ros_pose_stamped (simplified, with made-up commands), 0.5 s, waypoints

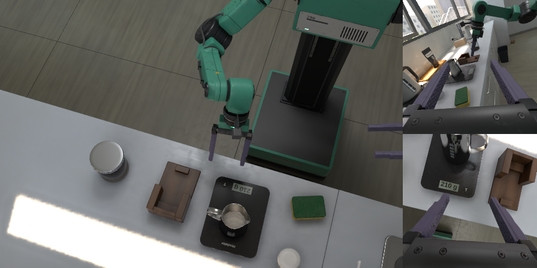R 555 -197 130, 51 1 -86, 17 -98 9, 80. L 428 172 239, 29 -95 -7, -92 -26 -29, 80. Camera 992 -82 1332, -37 -16 -91, -32 95 -4
right_pose: {position: {x: 0.5549, y: -0.1967, z: 0.1296}, orientation: {x: 0.960, y: 0.095, z: 0.263, w: 0.019}}
right_gripper: {position: 0.0800}
left_pose: {position: {x: 0.4282, y: 0.1724, z: 0.2391}, orientation: {x: 0.518, y: -0.516, z: 0.601, w: 0.323}}
left_gripper: {position: 0.0800}

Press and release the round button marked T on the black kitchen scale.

right_pose: {position: {x: 0.5291, y: -0.1974, z: 0.1531}, orientation: {x: 0.961, y: 0.095, z: 0.260, w: 0.018}}
left_pose: {position: {x: 0.4285, y: 0.1727, z: 0.2392}, orientation: {x: 0.518, y: -0.516, z: 0.601, w: 0.322}}
